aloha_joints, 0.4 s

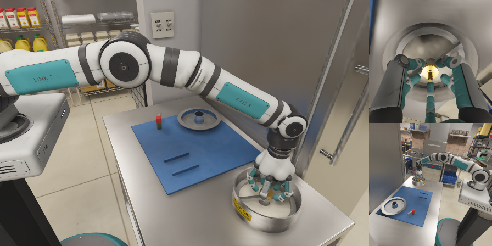R joints 11 72 46 0 62 89, 770 -144 890, -1 0 -100, -18 -98 0, 49, tips 0 -33 146, 31 -10 146, 19 26 146, -19 26 147, -31 -10 147. Torso joints 762. Base. Camera 422 -547 1435, 17 82 -54, 98 -21 0
[0.201, 1.262, 0.799, -0.001, 1.084, 1.551, 0.31, 0.000, -0.033, 0.146, 0.031, -0.010, 0.146, 0.019, 0.026, 0.146, -0.019, 0.026, 0.147, -0.031, -0.010, 0.147, 0.762, 0.000, 0.000, 0.000]

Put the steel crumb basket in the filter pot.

[0.151, 1.129, 0.928, -0.001, 1.090, 1.601, 0.43, 0.000, -0.042, 0.146, 0.040, -0.013, 0.146, 0.024, 0.034, 0.147, -0.024, 0.034, 0.147, -0.040, -0.013, 0.147, 0.762, 0.000, 0.000, 0.000]
